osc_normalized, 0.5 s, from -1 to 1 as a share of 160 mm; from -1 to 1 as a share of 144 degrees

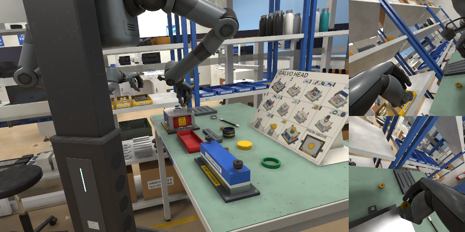R 460 -197 108, -1 0 -100, 94 -34 -1, 20, tips 17 29 124, 25 65 125, 6 65 125, -13 42 58. L 436 56 208, 56 -12 -82, -81 14 -57, 12, tips 16 -32 123, 25 -61 124, 6 -61 125, -13 -40 67. Base. Camera -687 -522 377, 91 31 -28, 30 -95 -8

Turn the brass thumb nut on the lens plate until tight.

[-0.004, 0.002, 0.000, 0.001, 0.000, 0.323, 0.47, 0.000, -0.013, 0.001, 0.001, 0.014, 0.000, 0.000, 0.020, 0.002, -0.001, -0.004, 0.013, 0.000, 0.000, 0.000, 0.000, 0.000, 0.000, 0.74, 0.000, 0.000, 0.000, 0.000, 0.000, 0.000, 0.000, 0.000, 0.000, 0.000, 0.000, 0.000, 0.000, 0.000, 0.000]
